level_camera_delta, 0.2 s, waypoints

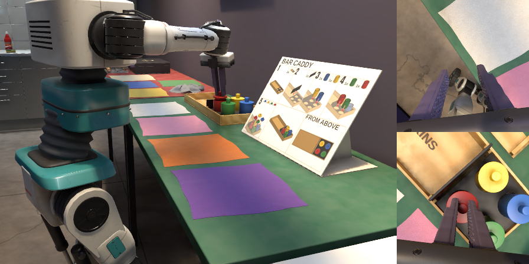R 94 256 1420, 14 97 22, 86 -1 -52, 16. L -310 155 1511, 0 100 -1, 99 0 -12, 50. Base. Camera 361, 0 29 96, 100 -1 0

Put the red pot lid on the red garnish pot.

R500510500501500500494 L500500500500498500500 B500500500
